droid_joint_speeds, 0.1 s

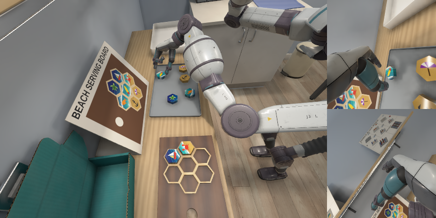R joints 105 56 -22 133 -144 78 -47, 679 -238 489, 74 67 3, 66 -74 10, 119, tips 21 -14 152, 30 130 154, 6 130 155. L joints 111 -1 -62 82 27 -93 12, 854 -212 64, 34 40 -85, -76 65 1, 40, tips 22 -16 153, 21 -99 155, 9 -55 92. Torso joints 292. Camera 771 471 571, 10 -61 -78, -99 -2 -11

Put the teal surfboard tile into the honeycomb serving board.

[-0.02, 0.02, 0.02, 0.00, 0.01, -0.01, 0.00, 0.00, 0.000, 0.000, 0.000, 0.000, 0.000, 0.000, 0.000, 0.000, 0.000, 0.04, -0.01, -0.10, -0.04, 0.04, 0.05, 0.08, 0.66, 0.000, 0.000, 0.000, 0.000, 0.000, 0.000, 0.000, 0.000, 0.000, 0.000]
